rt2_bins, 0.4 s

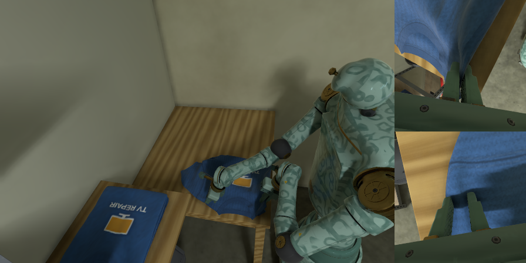R 592 -6 18, 42 -4 -91, -9 -100 1, 22. L 334 10 62, 44 5 -90, -90 7 -43, 5. Base. Camera 404 669 1042, 21 -74 -64, -98 -17 -12

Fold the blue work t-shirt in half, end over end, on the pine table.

0 128 125 128 128 129 128 217 128 128 128 128 128 128 248 128 128 128
